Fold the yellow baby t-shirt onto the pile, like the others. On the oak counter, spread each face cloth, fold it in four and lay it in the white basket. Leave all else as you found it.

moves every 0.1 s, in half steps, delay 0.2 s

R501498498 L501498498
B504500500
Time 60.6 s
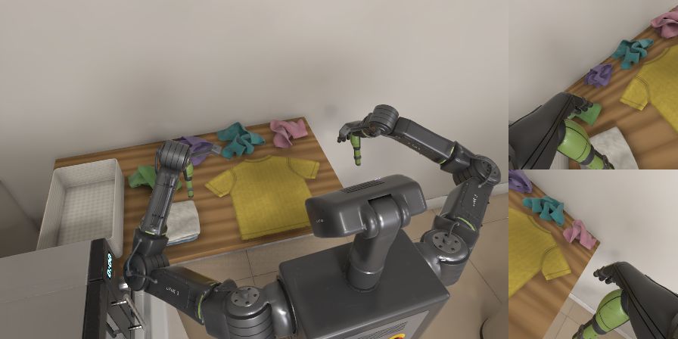C545 R569702474499600500471500596096t515488623i521606624m504606625r487607622l472604602e643683424 L443697440500600500528500404096t515512623i521394624m504394625r487393622l472396602e425702368

B515500500
B528500500
B538500500
B543500500
B540500500
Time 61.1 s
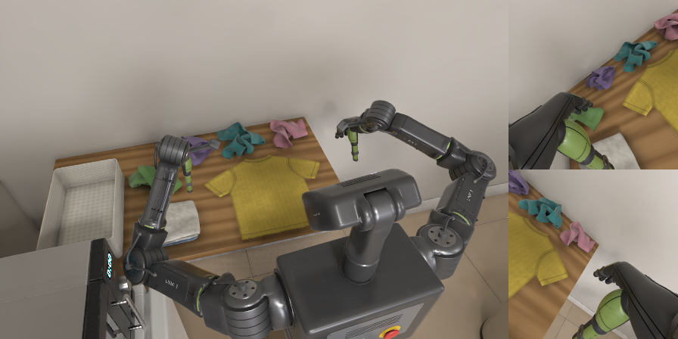C545 R568701478499600500471499596096t515488623i521606624m504606625r487607622l472604602e641683430 L442696444500600501528501404096t515512623i521394624m504394625r487393622l472396602e424702374

B531500500
B518500500
hold
hold
hold
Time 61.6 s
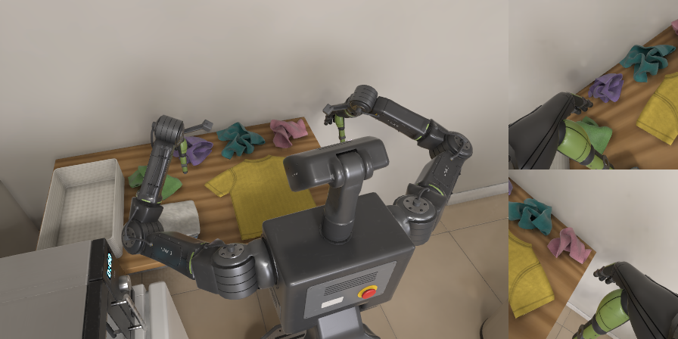C545 R561703499500600499471501596096t515488623i521606624m504606625r487607622l472604602e636683447 L435698465500600500528500404096t515512623i521394624m504394625r487393622l472396602e418702392

hold
hold
hold
hold
hold
